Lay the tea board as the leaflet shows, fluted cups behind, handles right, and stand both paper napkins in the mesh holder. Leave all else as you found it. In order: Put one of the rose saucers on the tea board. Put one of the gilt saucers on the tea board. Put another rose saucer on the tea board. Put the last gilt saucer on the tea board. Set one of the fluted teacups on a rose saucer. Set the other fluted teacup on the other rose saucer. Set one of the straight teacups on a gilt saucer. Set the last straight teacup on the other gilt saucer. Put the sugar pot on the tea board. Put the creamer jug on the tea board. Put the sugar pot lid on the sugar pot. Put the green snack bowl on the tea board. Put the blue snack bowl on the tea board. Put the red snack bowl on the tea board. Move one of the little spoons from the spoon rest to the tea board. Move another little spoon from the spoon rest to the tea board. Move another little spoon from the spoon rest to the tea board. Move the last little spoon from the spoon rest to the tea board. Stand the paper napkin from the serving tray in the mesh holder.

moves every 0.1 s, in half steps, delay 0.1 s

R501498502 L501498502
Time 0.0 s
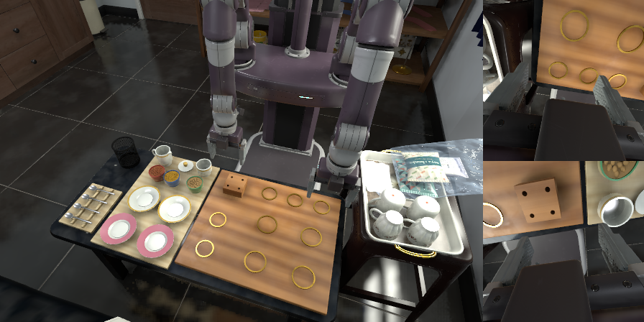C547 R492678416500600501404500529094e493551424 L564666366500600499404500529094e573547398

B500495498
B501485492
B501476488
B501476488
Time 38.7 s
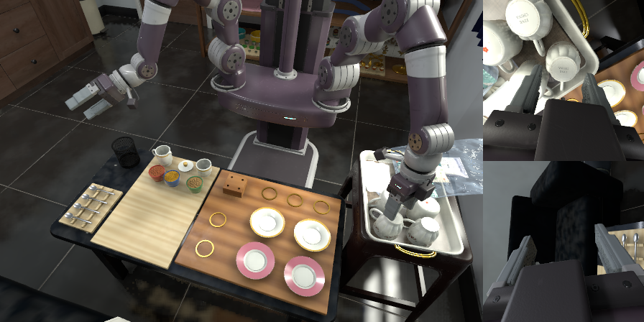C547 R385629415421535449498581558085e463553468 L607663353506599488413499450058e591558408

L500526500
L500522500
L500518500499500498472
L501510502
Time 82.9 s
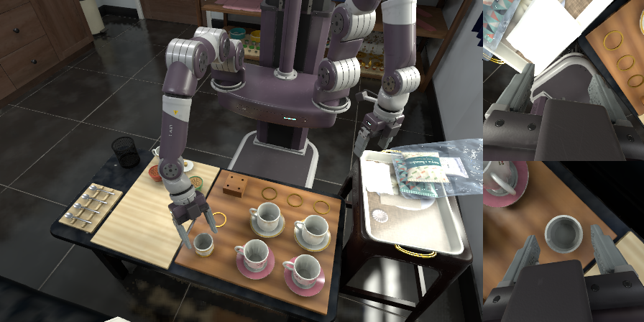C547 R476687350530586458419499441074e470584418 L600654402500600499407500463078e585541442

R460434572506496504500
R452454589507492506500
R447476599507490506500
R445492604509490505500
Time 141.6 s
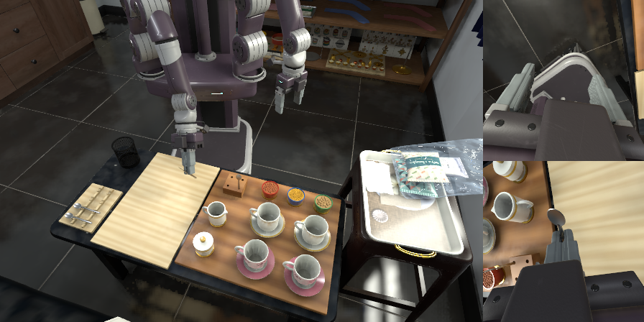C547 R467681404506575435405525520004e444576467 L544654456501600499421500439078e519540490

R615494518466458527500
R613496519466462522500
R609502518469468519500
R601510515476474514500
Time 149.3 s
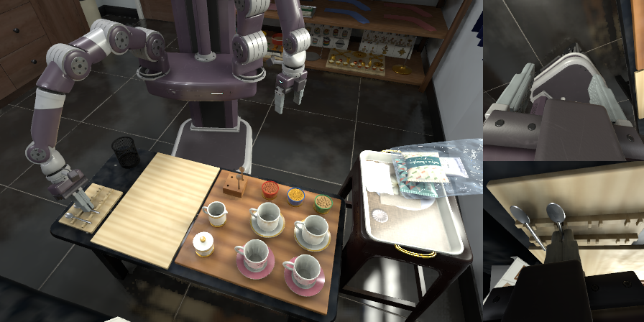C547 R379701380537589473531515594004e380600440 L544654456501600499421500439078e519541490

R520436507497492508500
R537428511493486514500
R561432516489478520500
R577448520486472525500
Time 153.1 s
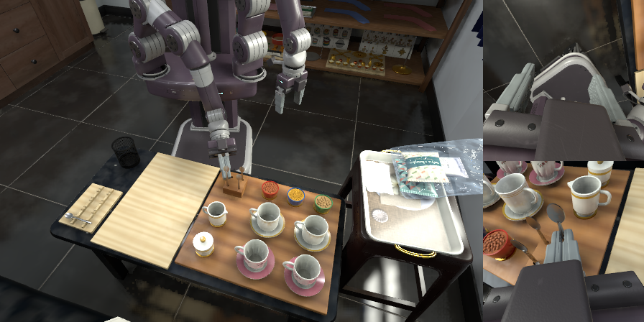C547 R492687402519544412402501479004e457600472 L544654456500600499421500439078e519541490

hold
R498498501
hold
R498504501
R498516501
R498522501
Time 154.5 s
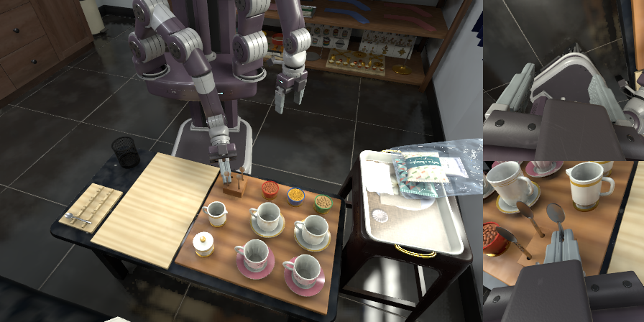C547 R492693402519544412402501479004e458604471 L544654456500600499421500439078e519541490

hold
R496494510
R490486528
R466482529507504497500
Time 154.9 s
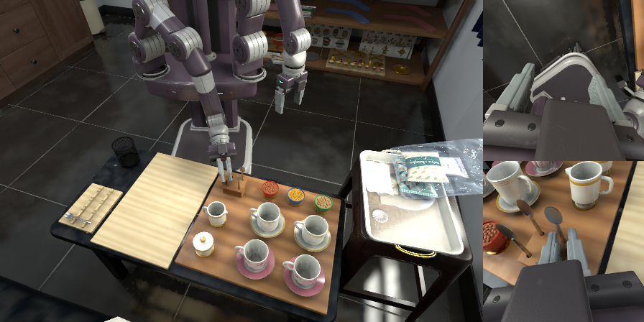C547 R491692404519544412402501479014e458604471 L544654456500600499421500439078e519541490

R431490511517512493500
R403498494528520489500
R391504488534528484500
R386504486537534480500
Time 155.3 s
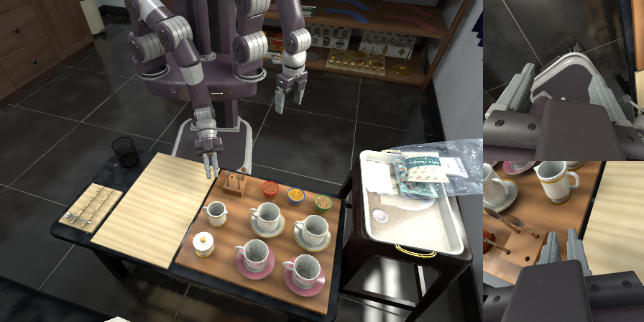C547 R476691406514556418401510490014e451596472 L544654456500600499421500439078e519541490

R386506486541538479500e431458485
R386504486543542474500
R390504484544546471500
R393504481544548469500
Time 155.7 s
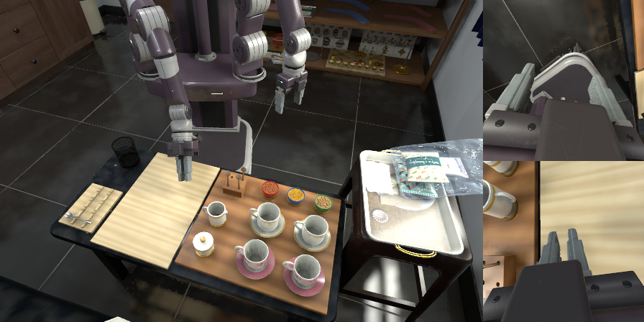C547 R450692403505579438408527527014e433585468 L544654456500600499421500439078e519541490

R398502479541550468500
R400500476538552467500
R403500473536554466500
R402500466532556463500
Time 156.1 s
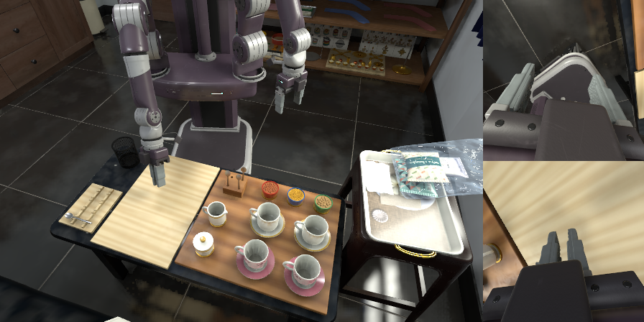C547 R430693398507591460433534566014e421581458 L544654456500600499421500439078e519541490

R403500464530558462500
R406500460526556463500
R406498454524554464500
R406496450519550466500
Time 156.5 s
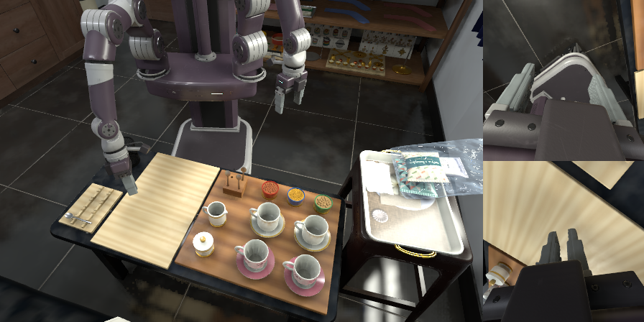C547 R410693389521594474476530592014e404583445 L544654456500600499421500439078e519541490

R408496449515550468500
R408498449514548471500
R409502451511542474500
R409504453509534479500
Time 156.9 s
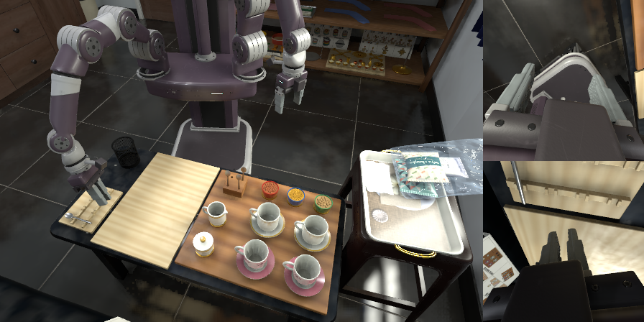C547 R392693380532592476512521597014e392589441 L544654456500600499421500439078e519541490

R416508459505522485500
R431510468501514493500
R450510479500510496500
R471504488
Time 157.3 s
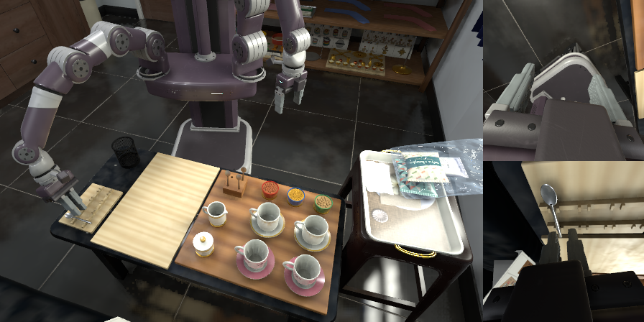C547 R375695372538589475530514594014e379605438 L544654456500600499421500439078e519541490

R489500494
hold
hold
hold
hold
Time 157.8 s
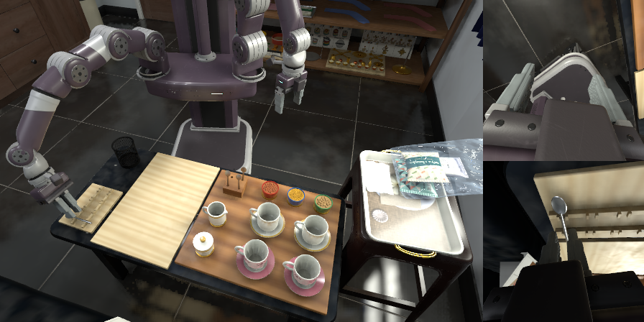C547 R373696371537589474530515594014e378607438 L544654456501600499421500439078e519541490

hold
R503498501
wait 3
R504506500500502500500
R508516499
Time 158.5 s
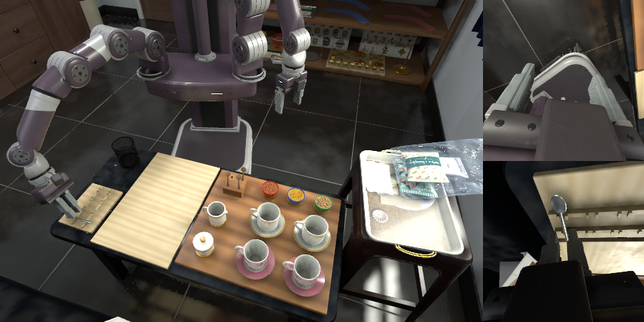C547 R374696371537589474530515594014e379607438 L544654456501600499421500439078e519541490

R510520498
R507516497
R507514497
R507512497
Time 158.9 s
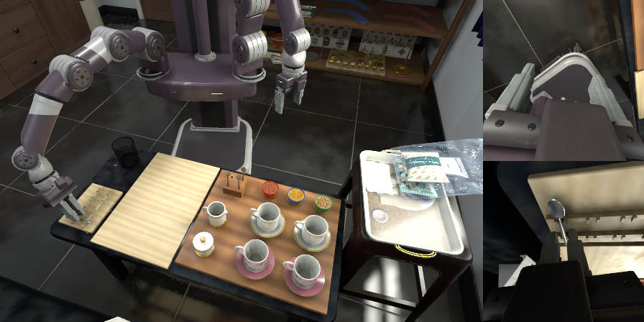C547 R375700371537589474531515594014e379609437 L544654456501600499421500439078e519541490

R504506498
R500500500500500500485
R501498502
hold
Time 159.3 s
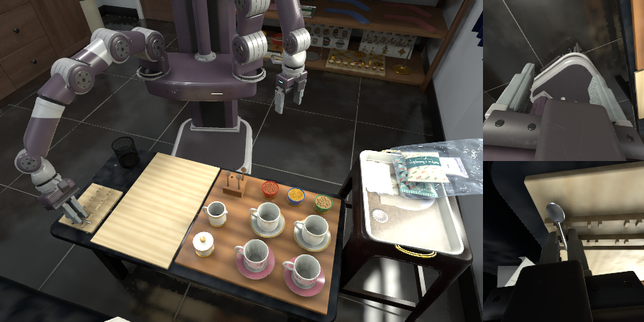C547 R376701370537589474531515594004e380611437 L544654456501600499421500439078e519541490

hold
R500494500
R500476500
R501454502498500501500
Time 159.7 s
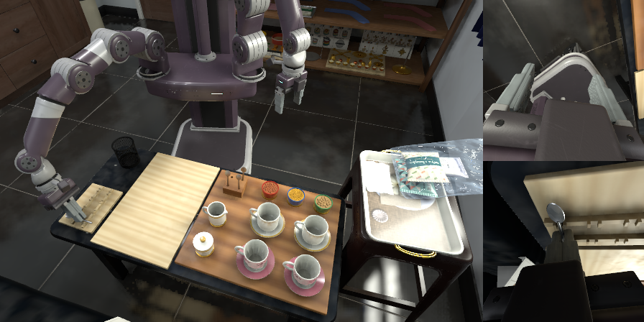C547 R376701370537589474531515594004e380611437 L544654456501600499421500439078e519541490

R503426503495494504500
R504408505493488509500
R507396506492484516500
R514392507489480520500
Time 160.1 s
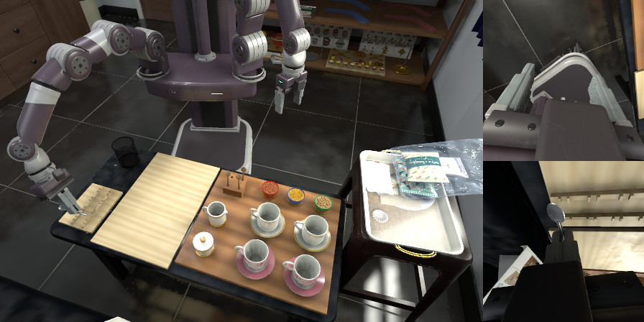C547 R377685371534590472525520595004e383593440 L544654456501600499421500439078e519541490

R534400514484472524500
R559418523482466529500
R580444532480466530500
R592470536478464531500
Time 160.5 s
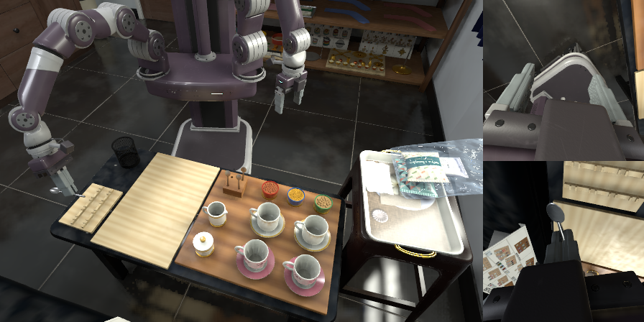C547 R385666374523591466500535594004e394574449 L544654456501600499421500439078e519541490

R599488537478464531500
R602494538479464528500
R603496540479464528500
R603496540477462529500
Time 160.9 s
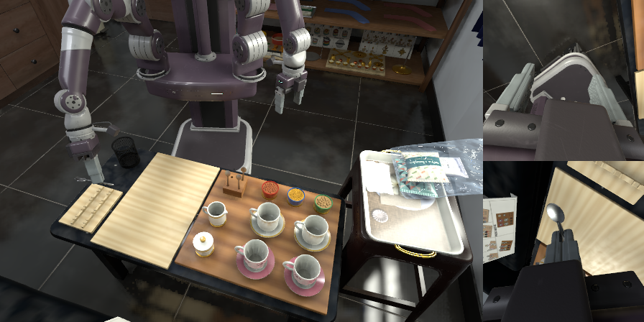C547 R406664381513589455468546583004e409565459 L544654456501600499421500439078e519541490

R602496538475462529500
R602496538475462529500
R601496537476462527500
R603494536476460527500
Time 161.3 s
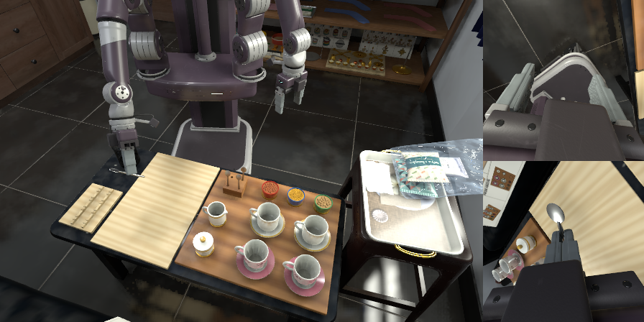C547 R428664389507582443437548561004e420566471 L544654456501600499421500439078e519541490

R604494538475460528500
R606494537475460528500e542498519 Le500502500
R605494535476460525500e549490499 Le500502500
R608496536475460523500e554494495 Le500502500
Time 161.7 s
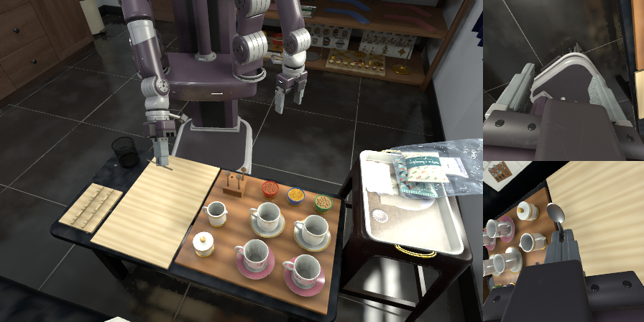C547 R447663396508573432416541534004e427567476 L544654456501600499421500439078e519541490

R608494538475462523500
R608496538475462523500
R608500538474462521500
R608510536473462519500
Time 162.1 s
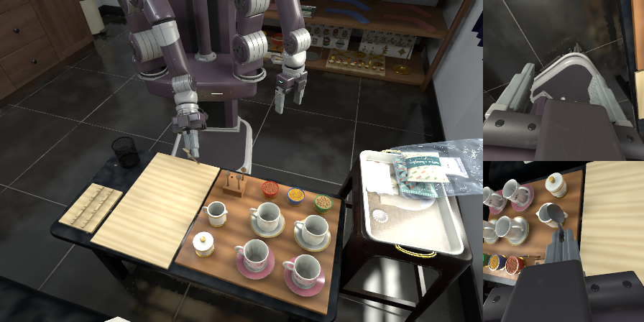C547 R470662403516562423404527503004e438567476 L544654456501600499421500439078e519541490

R598534534473462519500
R583558529473464518500
R558574522477468513500
R533578512482476509500
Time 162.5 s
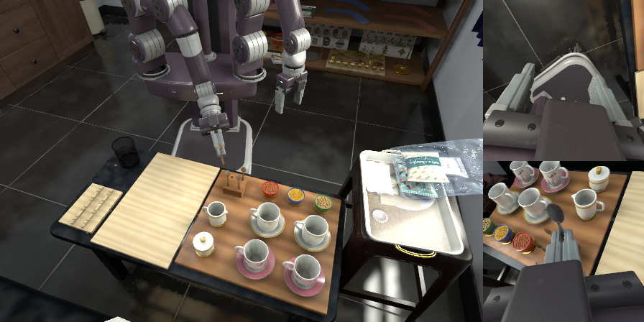C547 R490669410528550418404509473004e452577476 L544654456501600499421500439078e519541490

R516566507490484506500
R505544502494490502500
R500522500498496501500
hold
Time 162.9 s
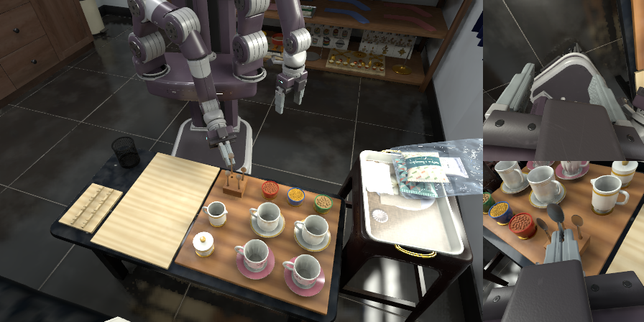C547 R495683412536544418408501460004e458592472 L544654456500600499421500439078e519541490

hold
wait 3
R498500501
hold
hold
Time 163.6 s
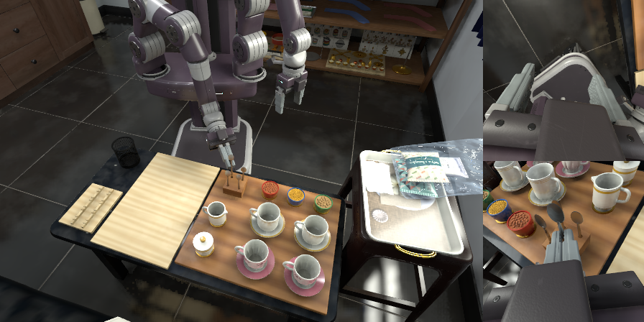C547 R495683412536544418408501460004e458592472 L544654456500600499421500439078e519541490

hold
R498500501
R498506501
R498510501
R498510501
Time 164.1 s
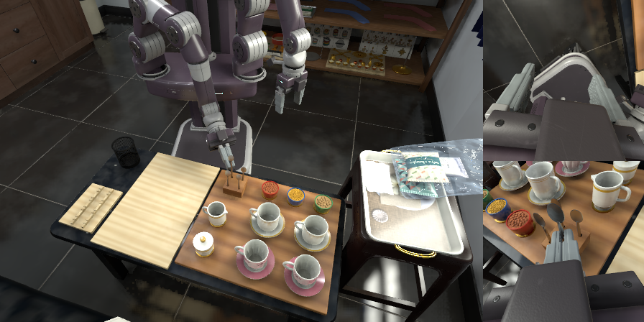C547 R495684412536544418408501460004e458592472 L544654456500600499421500439078e519541490

R498510501
R498510501
R498508501
hold
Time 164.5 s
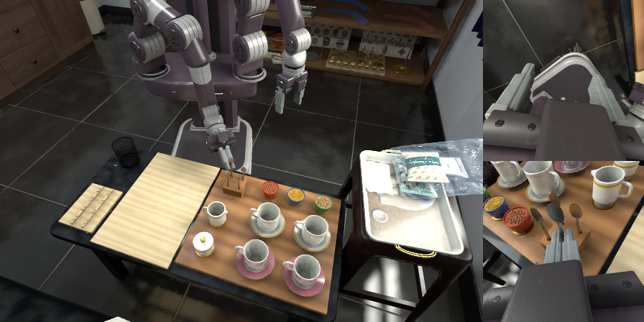C547 R495687412536544418408501460004e459595471 L544654456500600499421500439078e519541490

hold
hold
R498508501
R498520501
R500524500
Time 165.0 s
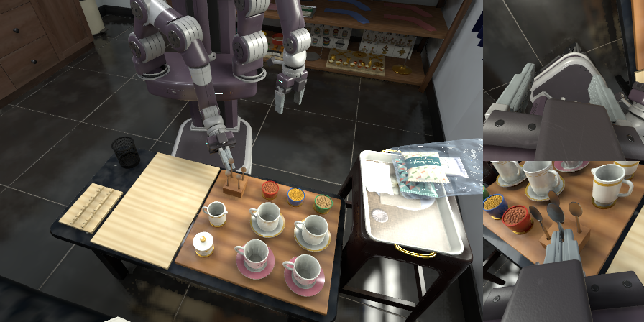C547 R495689412536544418408501460004e460597470 L544654456500600499421500439078e519541490

R501522502
R499512503
R498502501500500500514
R498498501500500500510
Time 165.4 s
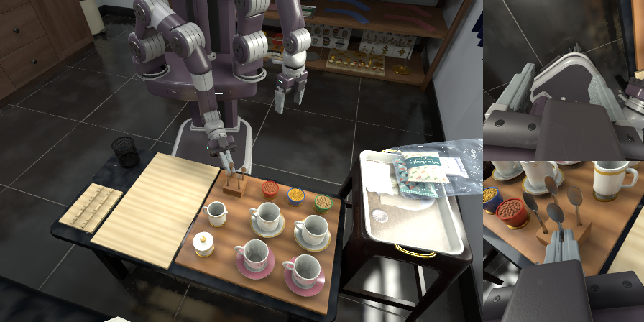C547 R495692412536544418408501460004e461600470 L544654456500600499421500439078e519541490

hold
R498500501
R497498503
R492488516
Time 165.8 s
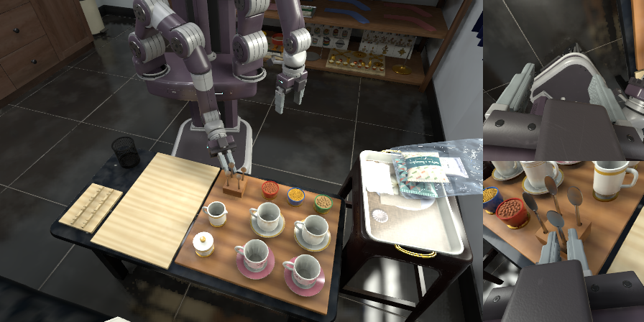C547 R495692412536544418408501460014e461600470 L544654456500600499421500439078e519541490

R487470531
R487438527
R493412514
R497402503
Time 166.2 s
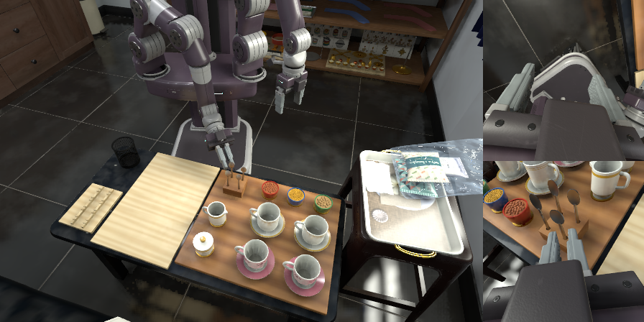C547 R493683417536544418408501460014e457589475 L544654456500600499421500439078e519541490

R500408500
R501428497
R499450498
R499474498
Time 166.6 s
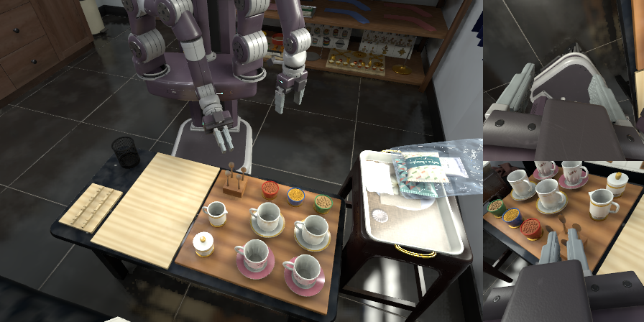C547 R493668417536544418408501460014e452578479 L544654456500600499421500439078e519541490

hold
hold
R498498501
B500501500
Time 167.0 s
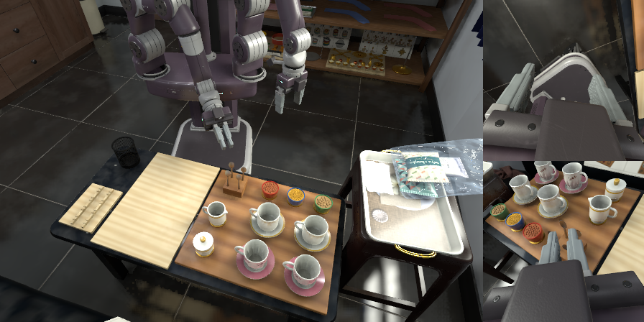C547 R493665417536544418408501460014e451575479 L544654456500600499421500439078e519541490

B503508496
B508521488
B514535481
B518545475
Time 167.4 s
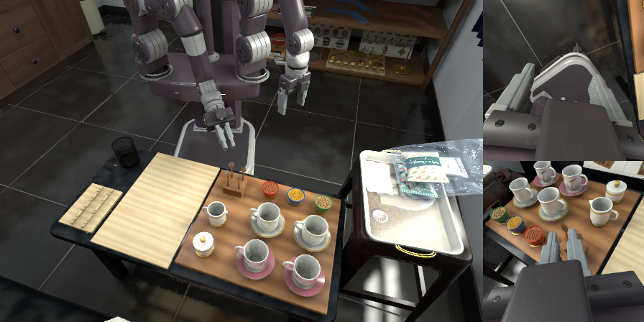C547 R496664414534544417407501462014e454575478 L548653452501600499420500440078e522541487

B521551472
B521551472
B519548473
B515538478
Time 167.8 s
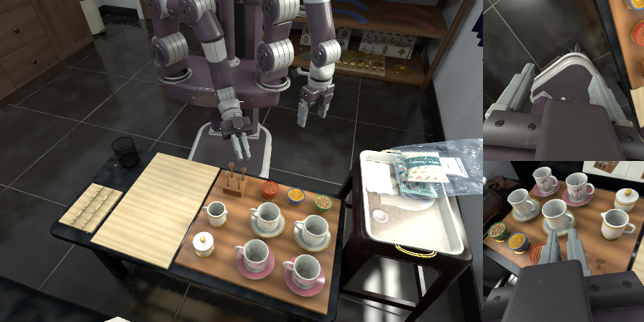C547 R508665402527544414405500470014e471575469 L564654436500600499415500447078e539541473

B509524486
B504510495
hold
hold
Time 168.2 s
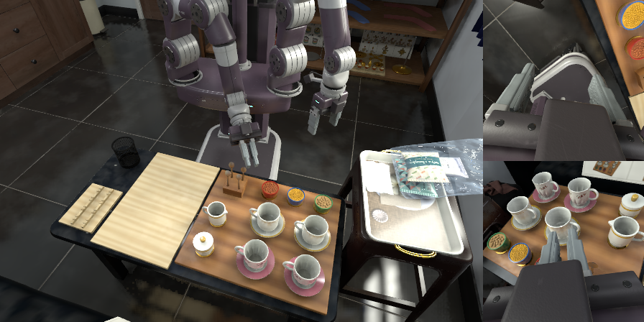C547 R513665397524544414404501473014e480575464 L569654429500600499413500450078e548541466

hold
hold
hold
hold
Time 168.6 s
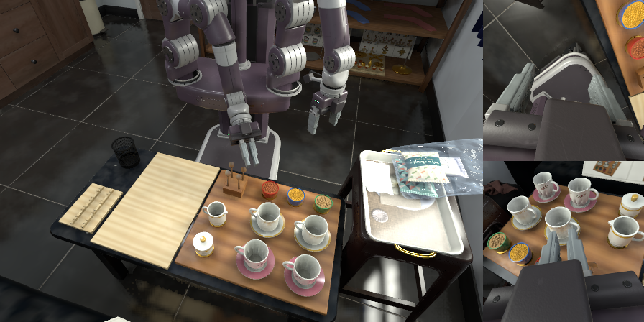C547 R513665397524544414404500473014e480575464 L569654429500600499413500450078e548541465

R476496505501500502500 L513504490500504500497
R448494510 L532510478500510500491
R419492513502500506500e481490501 L552518464500522500500e537522457
R398492515505500507500 L568524451499532498494
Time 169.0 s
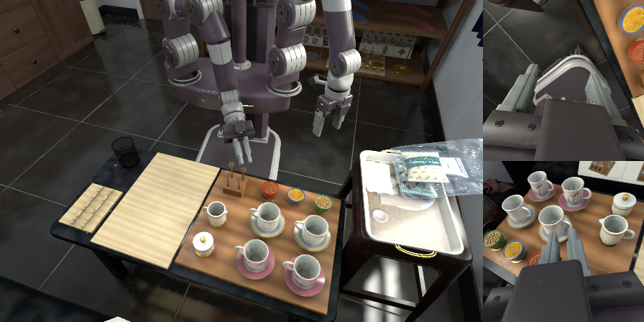C547 R503664399524545414404499473014e475572464 L575656424500600499410499457069e553543459

R386490516506500510500e436464498 L579528444499540498500
R383488515507500512500e439464488 L581528443499544498493e562534440
R382492518506502515500e444464480 L583530445499550498500e560542445
R382494518507502517500e439468484 L583530445499552498496e558546451
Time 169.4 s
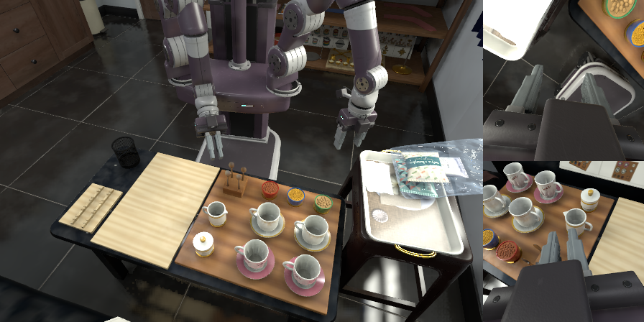C547 R482662402521551417404493472014e465566464 L590662413499600500402499483056e563548449

R383490520507504517500e435466488 L581528445498548496500e557546453
R384490521508504519500e434468501 L577528445498542496500e554550457
R381490525509504522500 L574530448499532498500e549554461
R382492529510506524500 L566532456499522498500
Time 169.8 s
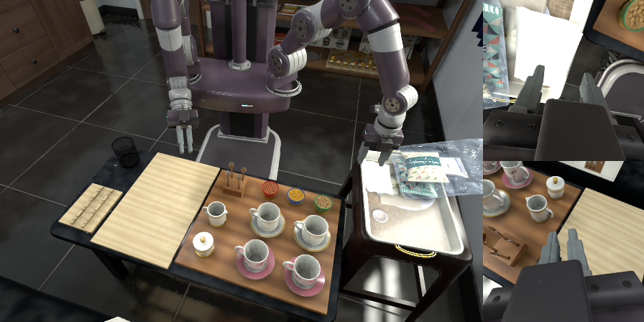C547 R455660408512559420406482472014e448558464 L608669400499600500402499518052e577562436

R384492534512506523500 L547538468498512496500
R384492539512506525500 L527542481
R384490543512508525500 L512538493
R386490549512508525500 L504530498
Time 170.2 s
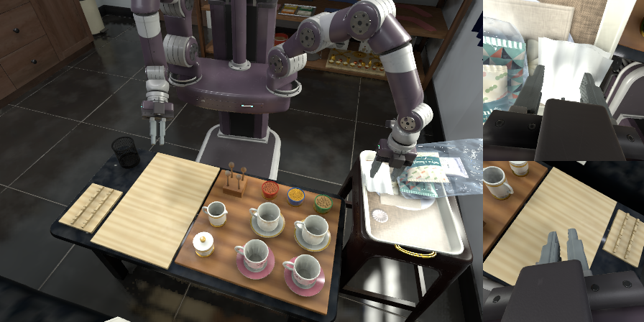C547 R431659416499567425409469473014e438553473 L615678395500600500403500523052e583571431

R387490552515508526500 L500516500
R389492556514508524500
R392492559515506522500 L499498503
R396492562517506521500
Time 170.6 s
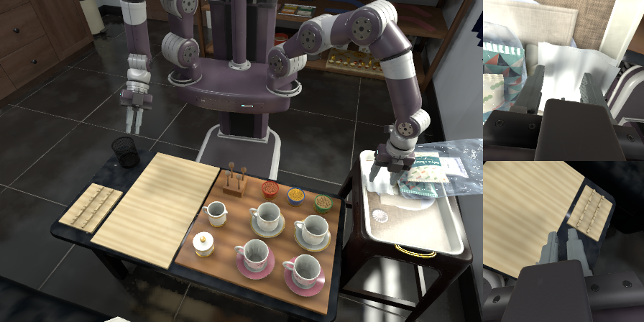C547 R409657428485572433414457472014e433549481 L616680395501600500403501523052e583572430

R394490563517506521500
R394490563516508517500
R394490563517506515500
R396490562516506513500
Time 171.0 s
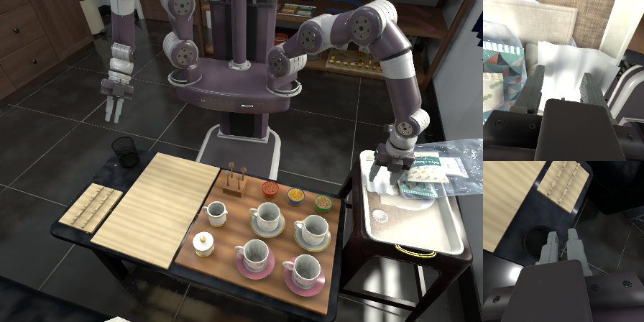C547 R391655439476577440418451470014e430548485 L616680395501600500403501523052e583572430

R401490560515506511500
R412492553512504508500
R432492540509502507500
R453494528506502504500
